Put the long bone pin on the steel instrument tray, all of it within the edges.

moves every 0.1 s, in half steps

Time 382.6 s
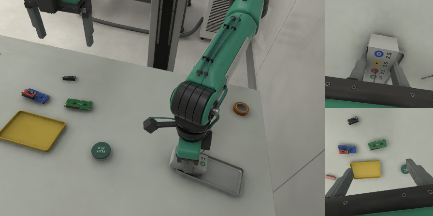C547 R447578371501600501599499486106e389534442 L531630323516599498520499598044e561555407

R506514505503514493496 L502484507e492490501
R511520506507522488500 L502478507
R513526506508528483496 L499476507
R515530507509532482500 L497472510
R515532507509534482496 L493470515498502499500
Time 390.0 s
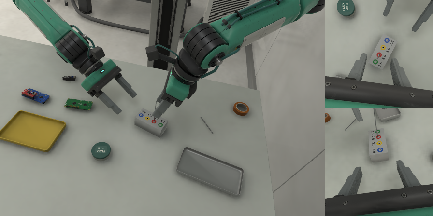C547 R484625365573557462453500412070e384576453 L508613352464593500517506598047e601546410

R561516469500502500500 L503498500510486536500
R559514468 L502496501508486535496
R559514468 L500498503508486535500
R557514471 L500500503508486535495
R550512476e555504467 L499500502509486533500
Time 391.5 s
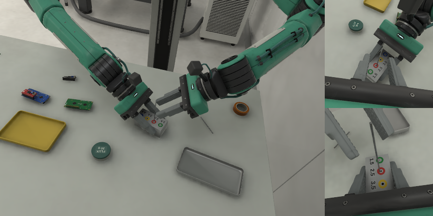C547 R508632352572557461453500412044e406580439 L507614352423563499494495600035e616565418

R499498504500500500490
R499498504500500500490
R499498502500500500490
hold
hold
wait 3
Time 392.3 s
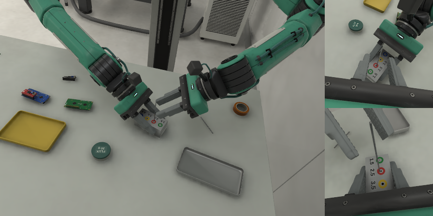C547 R508632352572557461453500412044e406581439 L507614352423563499494495600035e615565418

hold
R497498503 L497498503
hold
hold
L499498502
hold
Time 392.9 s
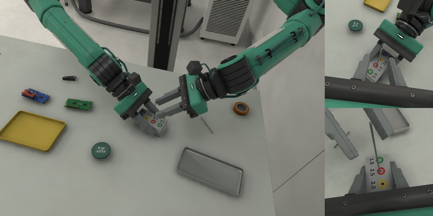C547 R508632352572557461453500412044e406580439 L507614352423563499494495600035e615565418

L499498502499500502488
L496498502499500504500
L490498502501500508485
L490498502501500508500
R499498502 L492498501501500506500
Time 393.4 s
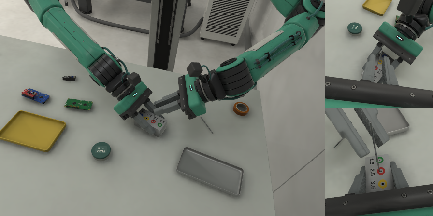C547 R508632352572558461453500412044e406580439 L506614352420560499495495600014e615568418

L496498502
hold
hold
L499498502500500500486
hold
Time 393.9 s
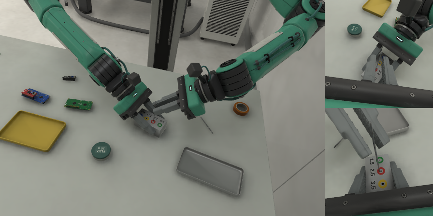C547 R508632352572557461453500412044e406581439 L505614352419559499495494600002e615568418

hold
hold
R500496503
L500496503
L499492502
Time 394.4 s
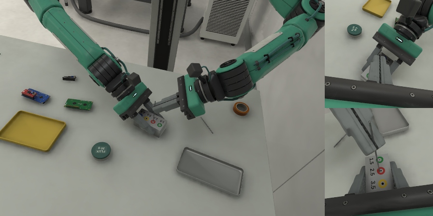C547 R508632352572558461453499412044e406580439 L505614352419559499495494600001e615569418

L500488500e495492496
L500482500e497486495
L500476500
L499474502
L500476500
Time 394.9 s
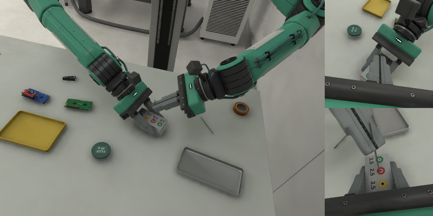C547 R508631351572557461453499412044e406580439 L505612352420559500495494600001e615566418

L500480500
hold
hold
L498490499500498503500
L500492497503500503500
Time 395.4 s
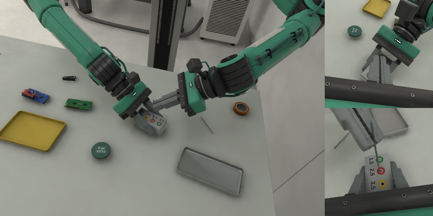C547 R507632351572557461453500412044e405580439 L505611352420560499495494600001e615566417

L500494497506500502500
L497494495507500501500
L495494493508498499500
L495494493508498499500
L497494495
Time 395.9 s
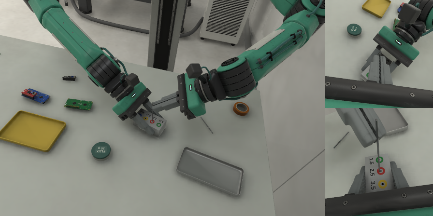C547 R507632351572557461452501412044e406581440 L505611351420560504495487599001e612565416

hold
hold
hold
L500496503496500502500
L501496506490500502500
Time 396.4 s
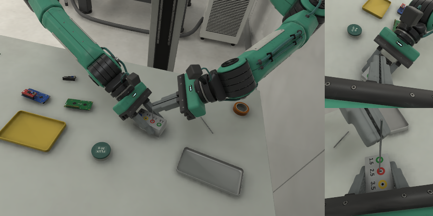C547 R507632351572558461453500412044e406580439 L505611350420560504495486599001e612566416

L501498508485500503500
L499500514482500503500
R499498502500500500500 L500498500500500500500
hold
L498492496506500499500
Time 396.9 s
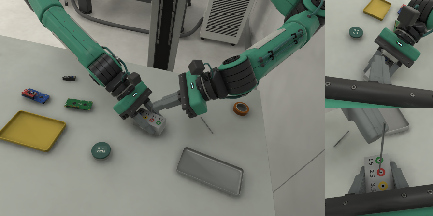C547 R508632352571558462453499412044e406580439 L505610351419559500495492600000e613566417

hold
hold
L500498503500500500532
hold
hold
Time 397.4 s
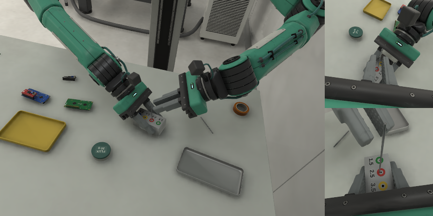C547 R507632352571558462453500412044e406580439 L505610351419559501495491599023e613566417

hold
hold
R500498503500500497500 L499500502500502497500
R502500501498500496500 L497502503499506494500
R503502503 L496506505499512492500
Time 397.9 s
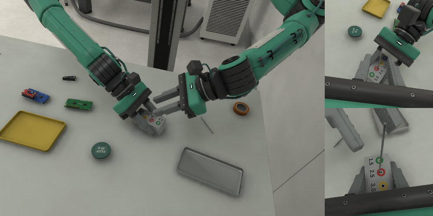C547 R507632352572558461453500412044e406580439 L505611351421561503498492600032e612566416

R504504501 L497510503500518490500
R504506501 L497514503500522487500
R504504501500498497510 L496514505500524484497
R503504503498498496508 L496516505499526482500
R502500501498500496500 L496516505499528482497
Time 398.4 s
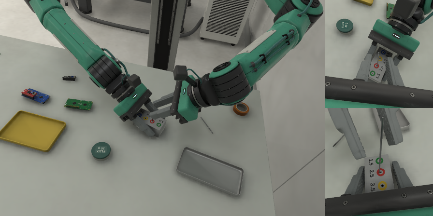C547 R508633351572558462453500411052e406581439 L504615351432571519518490598026e602564412

L495516506499528482500e434484480
R503492503 L497516507499526482500e434480480
R503492503 L498514506499526482500
R503492503 L498516506499526482495
L498512506500522484500
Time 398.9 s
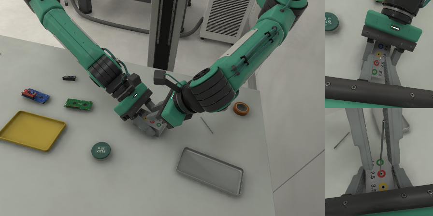C547 R508632351573557462453500412052e406581439 L504619352449579533537486592021e587560408

R500496503500500500460 L498510506500518487497
R500498503500500500460 L499508504500514490500
R502498501500500500460 L499504504499510494500
R502498501500500500490 L500502503500506497500
R502498501500500500490
